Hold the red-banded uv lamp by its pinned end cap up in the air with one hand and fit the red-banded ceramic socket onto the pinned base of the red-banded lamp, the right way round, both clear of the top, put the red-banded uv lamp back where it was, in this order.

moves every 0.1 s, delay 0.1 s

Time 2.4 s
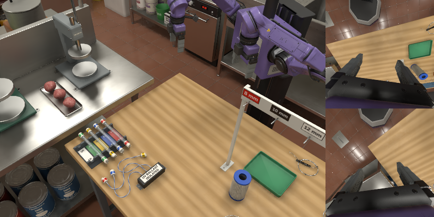C546 R511698552500600500532500405094e552651624 L575682481500600500533500406094e646665460

hold
L500500501
L500501502501500498500
L499503506501499495500
L498505510502498491500
L497507514503496488500
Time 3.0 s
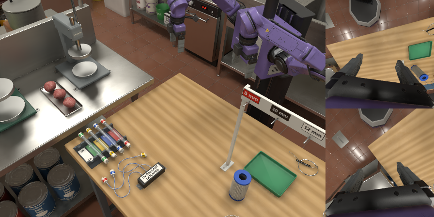C546 R511698552500600500532500405094e552651624 L574683484506600502534500406094e645663462

L496508517504494485500
L496508519505492482500
L496507520505489480500e479467528
L495506521504486478500e477464535
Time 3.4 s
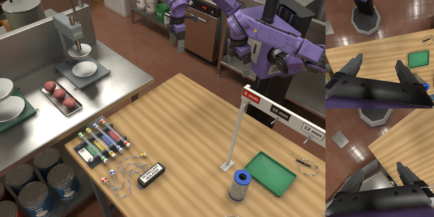C546 R511698552500600500532500405094e552651624 L573685489524597508541497409094e639655468

L493504522503481479500e476463541
L491501521502477480500e474465546
L487497520501473483500e474467551
L483493518500470486500e474470556
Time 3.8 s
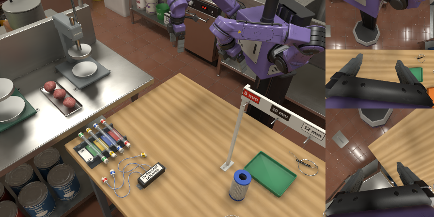C546 R510698552500600500532500405094e552651624 L570686496543588519560488421094e630643483

L478487516499466491500e474474560
L470481514499461497500e476479562
L462473512500457504500e478485561
L453463509502454511500e481490556
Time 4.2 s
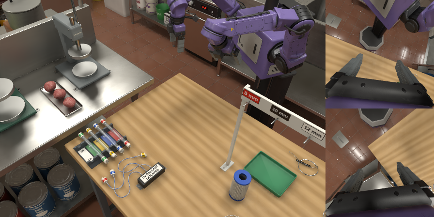C546 R510698552500600500532500405094e552651624 L561680501537585537587482454094e622635503

L448452504505454519500e484495548
L445441500507456525500e487498540
L446431497508461529500e490500534
L451423496508466531500e492501529
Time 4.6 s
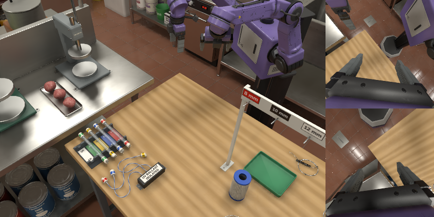C546 R510698552500600500532500405094e552651624 L543663501493586551600507503094e617634517

L458419498507471531500e493501525
L467420502506477530500e495502523
L475424506505482528500e496502520
L483432509503487524500e497502518
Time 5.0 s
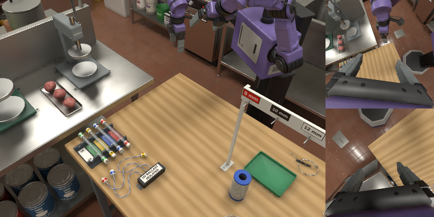C546 R510698552500600500532500405094e552651624 L531636502450573548587538532094e615634525

L488442511502491520500e498501514
L493455511502494516500e499501511
L496469509502496511500e499501508
L498483504
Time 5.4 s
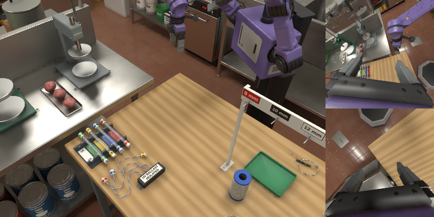C546 R511698552500600500532500405094e552651624 L528619506433560544574554540094e614635529

L499493501501499503500
hold
hold
L500500500
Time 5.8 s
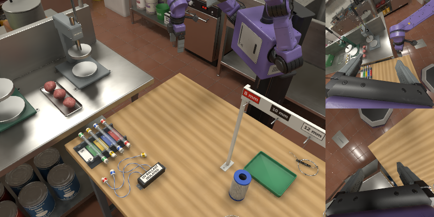C546 R510698552500600500532500405094e552651624 L528617506431558543572555541094e614635530

hold
B500500501
B500500507
B500500518
L501500499 B500500533
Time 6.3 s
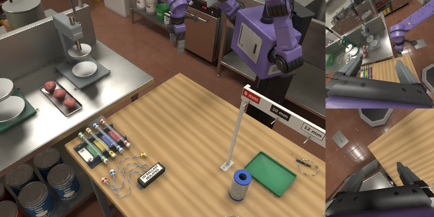C546 R511698549500600500534500406094e551651622 L529617504430558542572555542094e615635529

B500500546
R502500498 L502500497 B500500556
R502500498 B500500564
L502499499 B500500571
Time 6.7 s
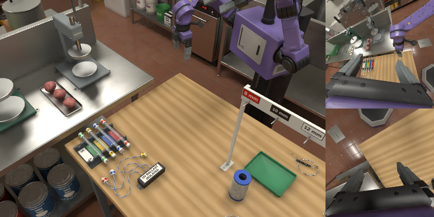C546 R519698529500600500549500413094e547651608 L544617487424558530564555553094e625635526

R501499499 B500500576
B500500578
L501500500 B500500576
R500500500 B500500573
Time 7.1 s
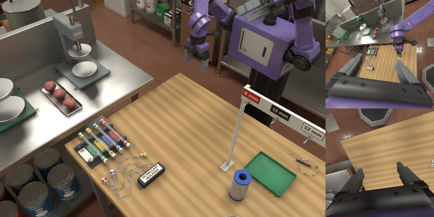C546 R535698503500600500567500426094e545651586 L570617468420558513550555566094e639635524

B500500567
B500500559
B500500549
R499500501 B500500537
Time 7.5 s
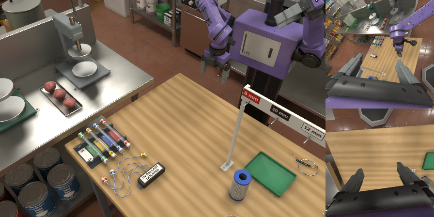C546 R552698486500600500579500439094e546651570 L592617458418558498538555574094e650635525

L498500501 B500500524
R498500502 B501500511
B506500502
L497500501 B518500499
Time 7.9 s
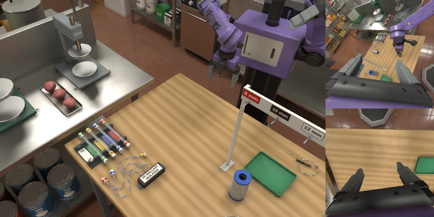C546 R556698482500600500582500443094e546651565 L597617456419558494534556576094e652635525

B532500499
B544500500
R497503495 B553500500
B560500500
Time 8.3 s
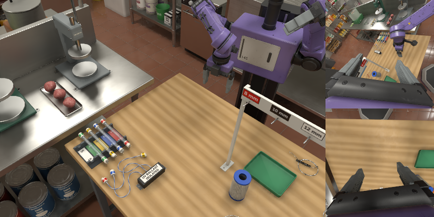C546 R546698468500600500582500443094e536651551 L587617441419558494534555576094e642635511

B563500500
B562500500
B558500500
B551500501
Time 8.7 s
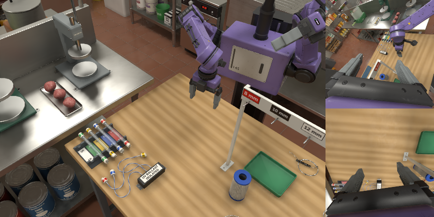C546 R531698446500600500582500443094e522651530 L571617420419558495535555576094e628635490

B541500501
B528500500
B514500500
hold
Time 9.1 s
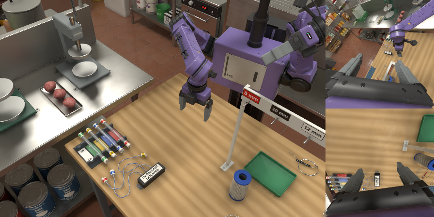C546 R523698435500600501582500443094e514651519 L564618408419558495535555576094e620635479

B500500500
B501500500
B503500500
B504500500
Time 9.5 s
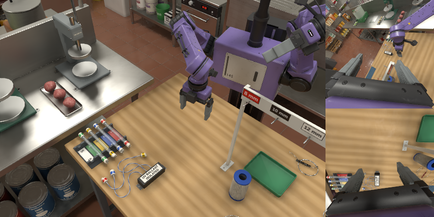C546 R524698436500600500582500443094e514651518 L565617409419558494534556576094e620635479

B505500500
B506500500
B506500500
B507500500
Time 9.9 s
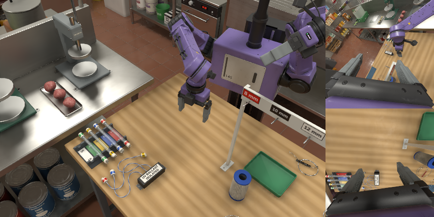C546 R522698433500600500582500443094e513651517 L563617407419558494534555576094e619635477

B508500500
B509500500
B509500500
B510500500
